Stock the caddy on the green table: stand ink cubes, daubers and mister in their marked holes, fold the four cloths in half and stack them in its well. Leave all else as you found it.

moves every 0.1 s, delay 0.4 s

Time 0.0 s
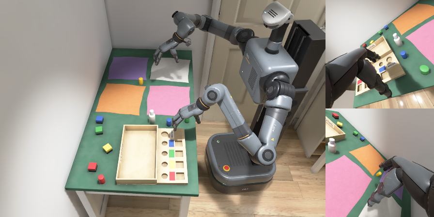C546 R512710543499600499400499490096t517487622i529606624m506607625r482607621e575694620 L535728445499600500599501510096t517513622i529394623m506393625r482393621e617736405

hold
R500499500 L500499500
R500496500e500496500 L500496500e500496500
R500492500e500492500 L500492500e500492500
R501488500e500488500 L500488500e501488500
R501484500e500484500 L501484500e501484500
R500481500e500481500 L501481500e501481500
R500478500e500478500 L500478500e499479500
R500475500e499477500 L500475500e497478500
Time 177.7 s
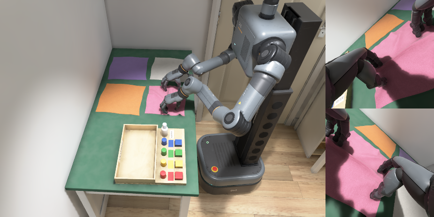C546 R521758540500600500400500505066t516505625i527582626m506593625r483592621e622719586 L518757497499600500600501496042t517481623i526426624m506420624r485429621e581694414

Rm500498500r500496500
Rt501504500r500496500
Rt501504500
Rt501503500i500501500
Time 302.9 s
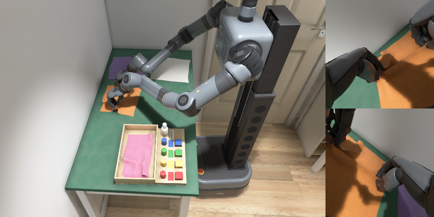C546 R446758543499600500401499512002t517542621i525558623m506564624r486558621e543698594 L441751502498600500599502488000t515457621i524444624m506445624r487449621e534692439

hold
Rt504524487m500492497r500499500
Rt504525487i499483493r500498500
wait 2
Rm500491497
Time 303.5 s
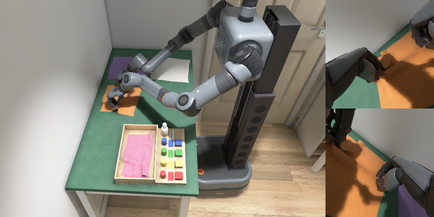C546 R447758543500600500401500512000t517543621i524558623m506560623r487557621e544699594 L441750502498600500599502488000t515457621i524444624m506445624r487449621e534692439

R500503501
R500501501 L499499500
R500499501 L499498500
R500496501t504526487 L500497499
R500493501 L500497499
R501490501r500499500 L500496499
R500489501500500499500t504526486i499482493m500491496 L500495499
R500489501 L500495499
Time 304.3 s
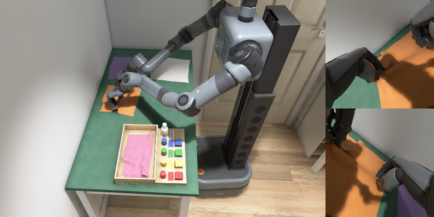C546 R447758543500600500401500512000t517543621i524558624m506560624r487555621e543699594 L441750502498600500599502488000t515457621i524444624m506445624r487449621e534692439

R500488501 L500495499
R500489501t504527486i498482492m500490496 L500495499
R500490501r500499500 L500495499
R500491501 L500496499
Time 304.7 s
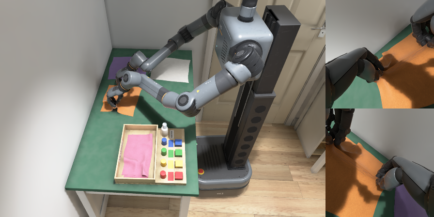C546 R447755543501600500401501512000t517544621i524558624m506560624r487554621e543698595 L441748502498600501599502488000t515457621i524444624m506445624r487449621e534692438

R500493501i498481492 L500497499
R500495501
R500497501 L500499499
hold
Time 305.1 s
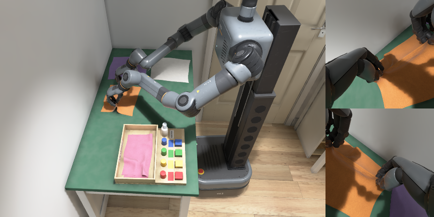C546 R447750543501600500401501512000t517543622i524558624m506560624r487554621e543696597 L441746502498600501599502488000t515457621i524444624m506445624r487449621e534691437

hold
hold
R500497500 L500497499
R500493500 L500493500
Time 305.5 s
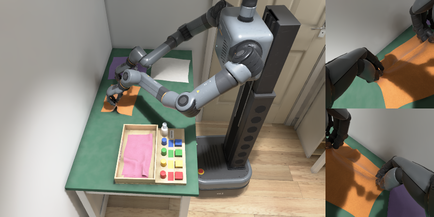C546 R447747543501600500401501512000t517543622i524557624m506560624r487553621e543696597 L441745502498600501599502488000t515457621i524444624m506445624r487449621e534691437

R499489500 L500489500
R500486500 L500486500
R500481499 L500481500
R500478500 L500478500
R500476500e494490505 L500476500e494489495
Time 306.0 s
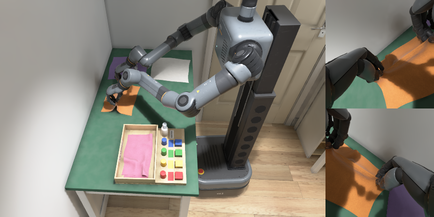C546 R447746543501600500401501512000t517543622i524557624m506560624r487553621e542695597 L441744502498600500599502488000t515457621i524444624m506445624r487449621e533691437

R500475500 L500475500
R500474500 L500474500
R500475500 L500474500
R500476500 L500476500
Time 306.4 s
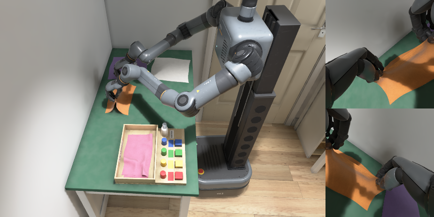C546 R446738543501600500401501512000t517543622i524557624m506560624r487553621e541694598 L441736502498600501599502488000t515457621i524444624m506445624r487449621e532689435

R500477500 L499477500
R500480500501500499500 L499480500
R500484500 L500484500
R500488500 L500488500
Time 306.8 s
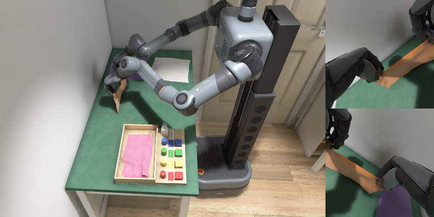C546 R446727543501600500401501512000t517543622i524557624m506560624r487553621e539690600 L441725502498600501599502488000t515457621i524444624m506445624r487449621e530684433

R500492501 L500491500
R500495500
R500498500
hold
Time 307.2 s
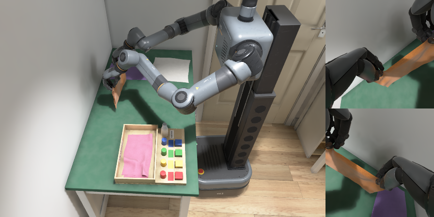C546 R446719543502600500401502512000t517543622i524557624m506560624r487553621e537687600 L441717502498600500599502488000t515457621i524444624m506445624r487449621e529682433

hold
hold
hold
hold
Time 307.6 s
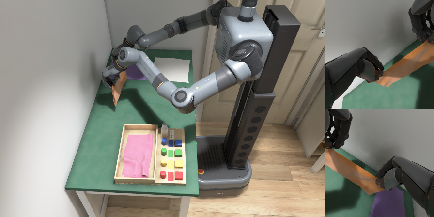C546 R446716543502600500401502512000t517543622i524557624m506560624r487553621e537686600 L441714502498600500599502488000t515457621i524444624m506445624r487449621e528681433

hold
hold
hold
hold
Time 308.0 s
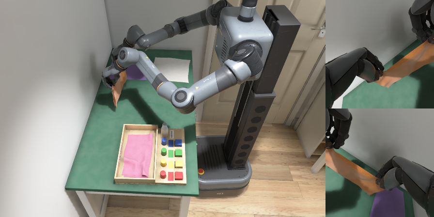C546 R446716543502600500401502512000t517543622i524557624m506560624r487553621e537687600 L441714502498600500599502488000t515457621i524444624m506445624r487449621e528681433

hold
hold
hold
hold
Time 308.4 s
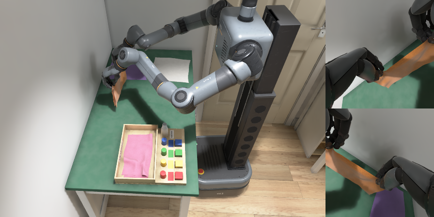C546 R446716543502600500401502512000t517543622i524557624m506560624r487553621e537687600 L441715502498600500599502488000t515457621i524444624m506445624r487449621e528681433

hold
hold
hold
B500500502
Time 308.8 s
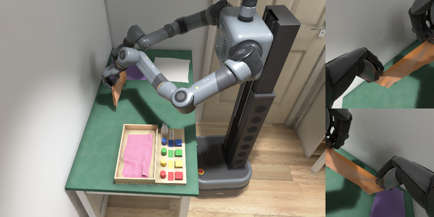C546 R446716543502600500401502512000t517543622i524557624m506560624r487553621e537687600 L441715502498600500599502488000t515457621i524444624m506445624r487449621e528681433

B500500511
B500500527
R500500498 L500499498 B500500545
L500500496 B500500558
R500499496500499500500 L501500496 B500500566
L501500498 B500500567
L501499500500499500500 B500500563
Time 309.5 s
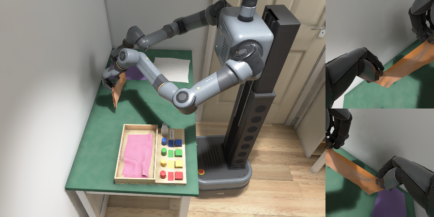C546 R445716538502600500400502509000t517543622i524557624m506560624r487553621e534687598 L441714497498600500600502491000t515457621i524444624m506445624r487449621e531681430

B500500555
R500500502 B500500542
B500500525
L499500502
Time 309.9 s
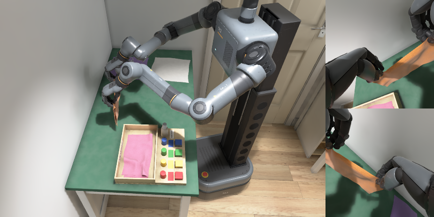C546 R443716506502600500401502489000t517543622i524557624m506560624r487553621e518687582 L447715465498600500599502510000t515457621i524444624m506445624r487449621e547681417

R499500504 L499500503m500509496
L499499503
hold
hold
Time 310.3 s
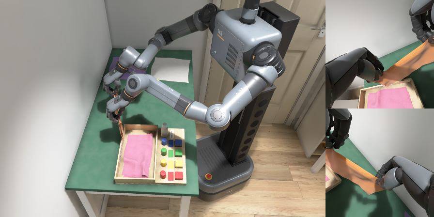C546 R445716484502600501403502476000t517543622i524557624m506560624r487553621e509687569 L454714443498600500597502524000t515457621i524444624m506445624r487449621e560681409

L501500498500501500500
hold
R500500500500501500500
hold
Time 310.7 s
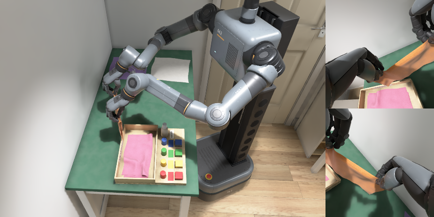C546 R444716486502600500403502476000t517543622i524557624m506560624r487553621e510687570 L453714445499600500597502524000t515457621i524444624m506445624r487449621e559681410

hold
hold
hold
hold
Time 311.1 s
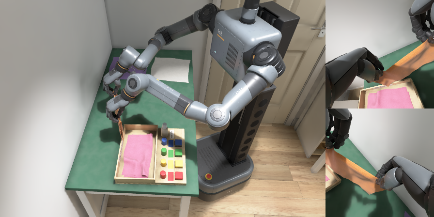C546 R444716485502600500403502477000t517543622i524557624m506560624r487553621e510687570 L454714445499600500597502523000t515457621i524444624m506445624r487449621e559681410

hold
R500500498 L499500498
R500500495500501500500 L499500495500501500500
R500500491500502500500 L498500491500502500500
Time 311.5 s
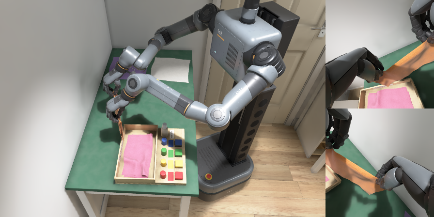C546 R444716485502600501403502477000t517543622i524557624m506560624r487553621e509687570 L454714444499600500597501523000t515457621i524444624m506445624r487449621e559681410

R501499488500502500500 L497500487500502500500
R501500485500503500500 L496500484500503500500
R500500484500504500500 L495500483500504500500
R500500481500504501500 L495501481500504500500
R501500481500504501500 L495501480500504500500
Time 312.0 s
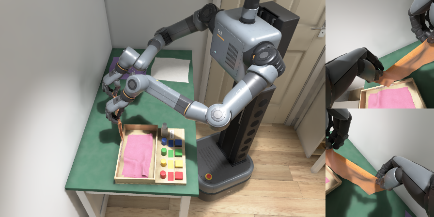C546 R444717483502600500402502478000t517543622i524557624m506560624r487553621e509687567 L453714443499600500598501522000t515457621i524444624m506445624r487449621e560680409

R501500481500504500500 L495500480500504501500
R501499480500504500500 L495500480500504501500
R500499480500504500500 L495501480500504500500
R500500480500504500500 L494500480500504500500
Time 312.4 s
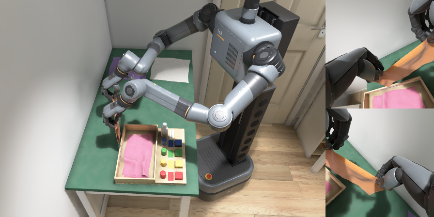C546 R444717476502600500401502484000t517543622i524557624m506560624r487553621e508687560 L451715435499600500599501516000t515457621i524444624m506445624r487449621e560679407

R500500480500504501500 L494500480500504500500
R501500481500504501500 L494500479500504500500
R501500481500504500500 L495500480500504501500
R500500481500504500500 L495500480500504501500
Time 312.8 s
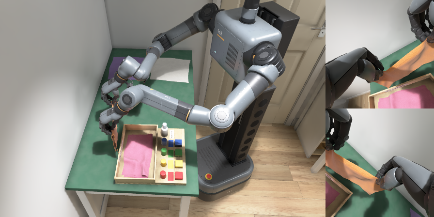C546 R444716467502600500401502490000t517543622i524557624m506560624r487553621e507686551 L449715426499600500599501510000t515457621i524444624m506445624r487449621e561677405

R500500481500504500500 L495501480500504500500
R501501480499504501500 L495502480500504500500
R501505481499504501500e501493481 L496505481500503500500
R501508482500502500500 L498509482500502500500
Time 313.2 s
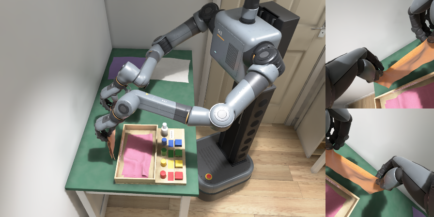C546 R444717459501600500400501496000t517543622i524557624m506560624r487553621e506685541 L446715418498600500600502504000t515457621i524444624m506445624r487449621e560675404

R501511485 L499512485
R503516487 L502515487
R505516489 L505516489
R508515491 L509515491
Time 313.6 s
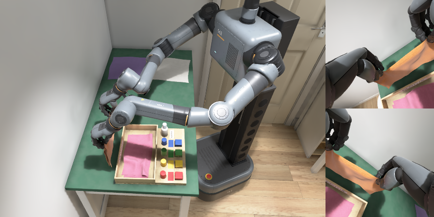C546 R445717451501600500400501501000t517543622i524557624m506560624r487553621e507682532 L444716410498600500600502499000t515457621i524444624m506445624r487449621e559673405

R513513495 L513514494
R517511497 L517511497
R519510499 L519510499
R520509500 L520509500e519506486
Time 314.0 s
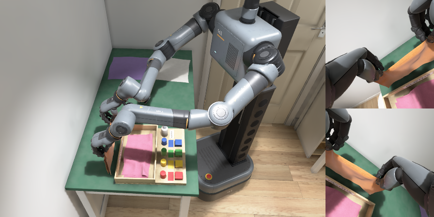C546 R445723445501600500400501503000t517543622i524557624m506560624r487553621e509682526 L444722404498600500600502497000t515457621i524444624m506445624r487449621e559674405

R519509500 L519509500
R519509499 L519509500
R519509499 L519509500
R519509500 L519509500
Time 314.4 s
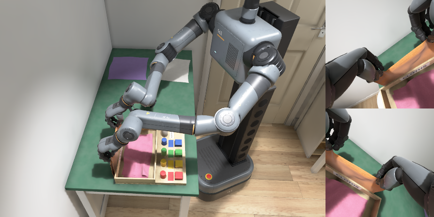C546 R452729442501600500400501503000t517543622i524557624m506560624r487553621e511686526 L451728401498600500600502497000t515457621i524444624m506445624r487449621e566678401

R519510500 L519510500
R518510500 L518510500
R518510500 L518510499
R518510499e504506503 L518510500
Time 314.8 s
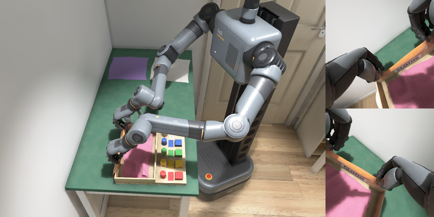C546 R460733442501600500400501503000t517543622i524557624m506560624r487553621e514690528 L459732401498600500600502498000t515457621i524444624m506445624r487449621e574681396

R518511500e503505502 L518510500
R518511500 L518511500
R517512500 L517512499
R516513500 L516513500
